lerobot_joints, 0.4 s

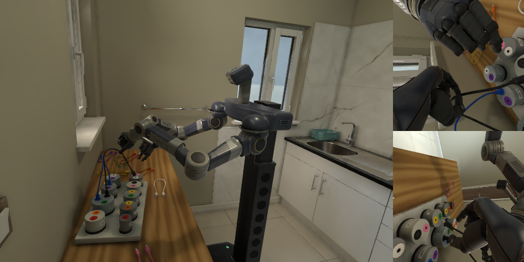R joints 41 65 -63 86 98 -70 -90, 555 -77 1047, 54 30 -79, -37 92 10, 18, tips 15 24 124, 15 71 125, 6 44 74, -10 40 66, -22 39 59. L joints 14 80 -65 65 79 -54 -66, 664 -46 1093, 66 -7 -75, 10 99 -1, 0, tips 17 -40 107, 19 -53 109, 7 -45 63, -10 -43 56, -22 -42 51. Torso joints 599. Base. Camera 604 1044 1504, -28 -92 -26, -96 28 6
{"right_j1.pos": 41.3, "right_j2.pos": 65.2, "right_j3.pos": -62.7, "right_j4.pos": 85.5, "right_j5.pos": 97.5, "right_j6.pos": -69.9, "right_j7.pos": -90.0, "right_grip.pos": 19, "right_thumb_x.pos": 15.1, "right_thumb_y.pos": 23.8, "right_thumb_z.pos": 124.1, "right_index_x.pos": 14.9, "right_index_y.pos": 70.5, "right_index_z.pos": 125.2, "right_middle_x.pos": 6.3, "right_middle_y.pos": 43.6, "right_middle_z.pos": 74.3, "right_ring_x.pos": -10.3, "right_ring_y.pos": 40.0, "right_ring_z.pos": 65.8, "right_little_x.pos": -21.7, "right_little_y.pos": 39.4, "right_little_z.pos": 59.3, "left_j1.pos": 13.8, "left_j2.pos": 80.3, "left_j3.pos": -65.2, "left_j4.pos": 64.8, "left_j5.pos": 78.7, "left_j6.pos": -54.3, "left_j7.pos": -65.9, "left_grip.pos": 0, "left_thumb_x.pos": 17.5, "left_thumb_y.pos": -39.8, "left_thumb_z.pos": 106.9, "left_index_x.pos": 18.9, "left_index_y.pos": -53.4, "left_index_z.pos": 108.6, "left_middle_x.pos": 6.8, "left_middle_y.pos": -45.0, "left_middle_z.pos": 62.8, "left_ring_x.pos": -10.2, "left_ring_y.pos": -43.4, "left_ring_z.pos": 55.6, "left_little_x.pos": -21.9, "left_little_y.pos": -41.8, "left_little_z.pos": 50.7, "t1.pos": 599.4, "forward.pos": 0.0, "left.pos": 0.0, "turn_left.pos": 0.0}

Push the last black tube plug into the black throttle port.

{"right_j1.pos": 40.8, "right_j2.pos": 68.6, "right_j3.pos": -61.4, "right_j4.pos": 76.5, "right_j5.pos": 106.1, "right_j6.pos": -78.6, "right_j7.pos": -94.5, "right_grip.pos": 19, "right_thumb_x.pos": 14.8, "right_thumb_y.pos": 23.2, "right_thumb_z.pos": 124.1, "right_index_x.pos": 14.4, "right_index_y.pos": 70.6, "right_index_z.pos": 125.1, "right_middle_x.pos": 6.3, "right_middle_y.pos": 43.9, "right_middle_z.pos": 74.5, "right_ring_x.pos": -10.3, "right_ring_y.pos": 40.0, "right_ring_z.pos": 65.8, "right_little_x.pos": -21.4, "right_little_y.pos": 39.6, "right_little_z.pos": 58.9, "left_j1.pos": 9.3, "left_j2.pos": 83.2, "left_j3.pos": -69.4, "left_j4.pos": 64.3, "left_j5.pos": 67.7, "left_j6.pos": -53.1, "left_j7.pos": -46.3, "left_grip.pos": 1, "left_thumb_x.pos": 21.6, "left_thumb_y.pos": -65.2, "left_thumb_z.pos": 86.5, "left_index_x.pos": 24.9, "left_index_y.pos": -28.3, "left_index_z.pos": 87.3, "left_middle_x.pos": 6.8, "left_middle_y.pos": -45.0, "left_middle_z.pos": 62.7, "left_ring_x.pos": -10.2, "left_ring_y.pos": -43.0, "left_ring_z.pos": 55.7, "left_little_x.pos": -21.4, "left_little_y.pos": -41.6, "left_little_z.pos": 50.8, "t1.pos": 599.2, "forward.pos": 0.0, "left.pos": -0.1, "turn_left.pos": 0.0}
